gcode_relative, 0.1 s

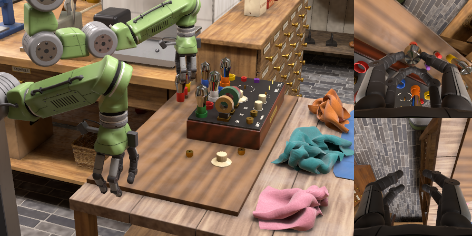R 503 -179 152, 0 0 -100, 0 100 0, 40, tips 18 -28 146, 18 28 146, -18 28 146, -18 -28 146. L 386 535 131, 0 0 -100, -55 84 0, 30, tips 19 22 145, 18 -24 146, -18 -4 145, -18 4 145. Base. Camera 1036 -1121 821, -34 84 -43, 93 38 0

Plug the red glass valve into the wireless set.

T1 G91 G1 X0.0 Y0.0 Z0.0 A0.0 B0.0 C0.0 S40.1
T2 G91 G1 X13.5 Y-10.8 Z17.7 A0.0 B0.0 C6.8 S14.9
